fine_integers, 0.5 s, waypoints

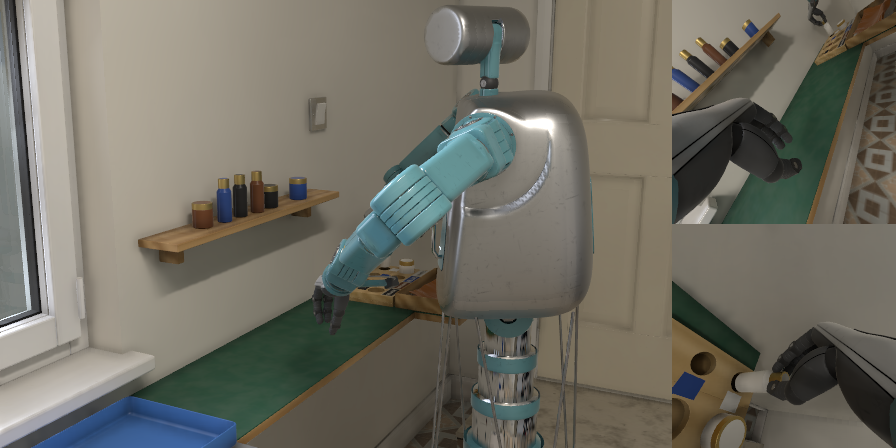R 388 -629 123, -17 -29 -94, 87 -49 -1, 14, tips 15 29 124, 21 56 125, 4 60 126. L 344 199 143, 15 -21 -97, -56 79 -26, 26, tips 15 -27 124, 21 -67 125, 4 -68 125. Base. Camera -33 1699 678, 23 -95 -21, -97 -23 -1
38790,-62873,12346,25418,14793,-4453,1431,1495,2854,12423,2120,5553,12517,371,6018,12553,34358,19873,14281,-9270,28921,-3776,2589,1520,-2651,12384,2076,-6708,12497,426,-6772,12529,0,0,0

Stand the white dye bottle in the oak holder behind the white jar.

38800,-62853,11620,25411,14817,-4323,17,1451,4194,12032,2063,4959,12306,435,5239,12194,34371,19871,14247,-9276,28921,-3776,2630,1512,-2635,12386,2076,-6742,12534,430,-6725,12530,-11,-20,0
